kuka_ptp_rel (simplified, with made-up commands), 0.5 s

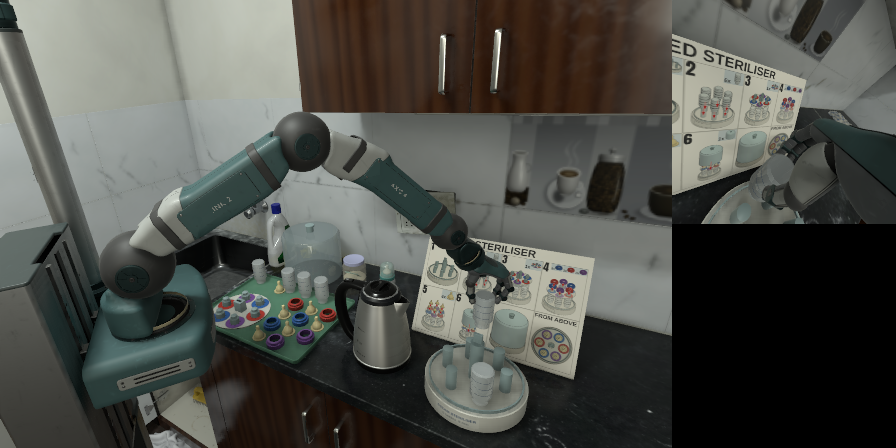R joints 7 54 79 9 13, 757 -66 219, 4 14 -99, 95 -31 0, 39, tips 15 19 125, 24 72 125, 7 74 125. Torso joints 805. Base. Camera 164 -662 752, 33 86 -38, 92 -38 -7

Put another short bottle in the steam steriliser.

PTP_REL {A1 8.00, A2 0.08, A3 2.01, A4 -2.06, A5 0.14}
GRIP(24.3)
